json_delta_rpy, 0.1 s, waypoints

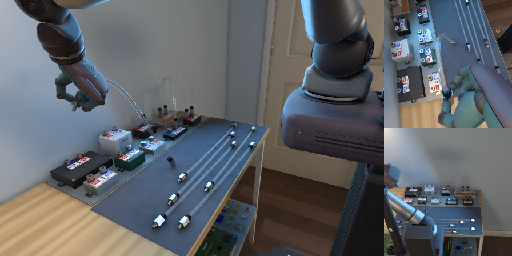R 560 347 295, 66 12 -74, -43 -75 -50, 6, tips 18 32 107, 18 61 109, 6 46 62, -10 44 56, -22 42 51. Base. Camera 85 650 451, 46 -79 -40, -87 -49 -3

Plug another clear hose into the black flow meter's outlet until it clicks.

{"arm": {"position": {"x": 22.3, "y": -32.5, "z": -8.5}, "rotation": {"roll": -12.2, "pitch": -1.0, "yaw": -1.9}, "grip": 0.00, "thumb": {"thumb_x": 2.3, "thumb_y": 23.8, "thumb_z": -16.3}, "index": {"index_x": 6.4, "index_y": -25.1, "index_z": -19.0}, "middle": {"middle_x": 0.0, "middle_y": 0.0, "middle_z": -0.4}, "ring": {"ring_x": -0.3, "ring_y": 0.0, "ring_z": -0.1}, "little": {"little_x": -0.2, "little_y": 0.6, "little_z": -0.8}}, "base": {"forward": -0.3, "left": -0.2, "turn_left": 0.0}}
